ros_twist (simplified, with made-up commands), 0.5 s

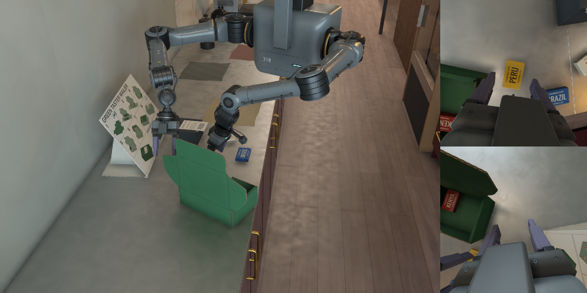R 598 -228 145, 45 22 -86, 43 -90 0, 61. L 439 -114 89, 0 -34 -94, -100 -1 0, 76. Base. Camera 1597 727 1063, -68 -48 -55, -55 83 -4

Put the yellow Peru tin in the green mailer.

right_twist: {linear: {x: 0.000, y: 0.000, z: 0.000}, angular: {x: 0.00, y: 0.00, z: 0.00}}
right_gripper: {position: 0.061}
left_twist: {linear: {x: -0.004, y: -0.002, z: -0.064}, angular: {x: 0.00, y: 0.00, z: -0.02}}
left_gripper: {position: 0.076}
cmd_vel: {linear: {x: 0.000, y: 0.000}, angular: {z: 0.000}}
